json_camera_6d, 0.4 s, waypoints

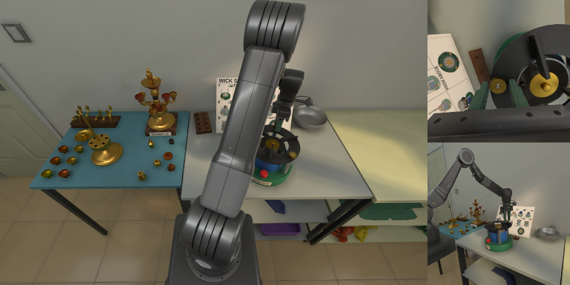R 288 -78 877, 0 67 75, -18 73 -66, 38. Base. Head 0 48. Camera 1575, 0 -67 -75
{"arm": {"position": [0.288, -0.078, 0.877], "rotation": [0.984, 0.135, -0.120, -0.180, 0.733, -0.656], "gripper": 0.038}, "base": [0.000, 0.000, 0.000], "head": [0.001, 0.839]}

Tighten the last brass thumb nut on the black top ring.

{"arm": {"position": [0.288, -0.077, 0.878], "rotation": [0.984, 0.135, -0.119, -0.180, 0.734, -0.655], "gripper": 0.034}, "base": [0.000, 0.000, 0.000], "head": [0.001, 0.839]}
